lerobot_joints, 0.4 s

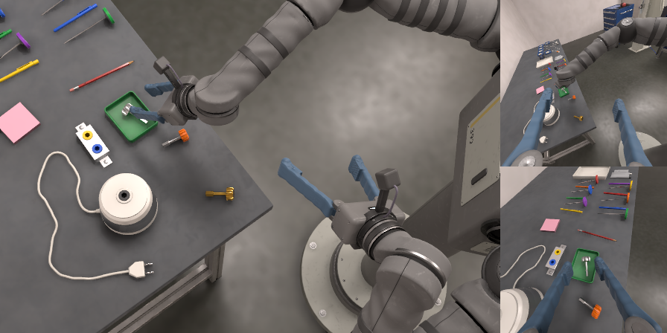R joints 98 4 -116 65 -141 75 70, 777 -37 131, 68 -19 -71, -26 -97 0, 46. L joints 60 48 -8 140 -121 108 -33, 401 142 415, 53 -69 -50, -85 -39 -35, 124. Camera 504 512 1305, 1 -36 -93, -98 -21 7
{"right_j1.pos": 98.2, "right_j2.pos": 4.0, "right_j3.pos": -115.7, "right_j4.pos": 65.3, "right_j5.pos": -140.8, "right_j6.pos": 75.4, "right_j7.pos": 69.7, "right_grip.pos": 37, "left_j1.pos": 60.1, "left_j2.pos": 48.3, "left_j3.pos": -7.7, "left_j4.pos": 140.4, "left_j5.pos": -121.4, "left_j6.pos": 108.4, "left_j7.pos": -32.6, "left_grip.pos": 100}

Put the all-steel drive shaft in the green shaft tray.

{"done": true}
